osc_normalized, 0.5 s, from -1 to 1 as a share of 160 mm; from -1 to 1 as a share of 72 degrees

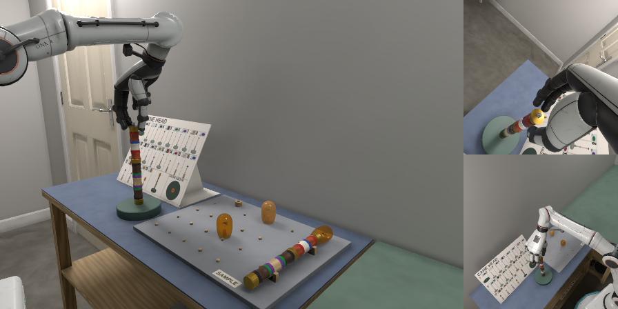R 519 282 287, 1 0 -100, -34 94 0, 41, tips 21 35 177, 34 97 178, 9 97 178, -14 58 93, -30 56 84. Base. Camera 220 -689 429, 54 80 -24, 83 -56 0

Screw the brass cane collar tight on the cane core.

[0.002, 0.001, 0.003, 0.003, 0.000, 0.177, 0.39, 0.000, 0.000, 0.000, 0.000, 0.000, 0.000, 0.000, 0.000, 0.000, 0.000, 0.000, 0.000, 0.000, 0.000, 0.000, 0.000, 0.000, 0.000]
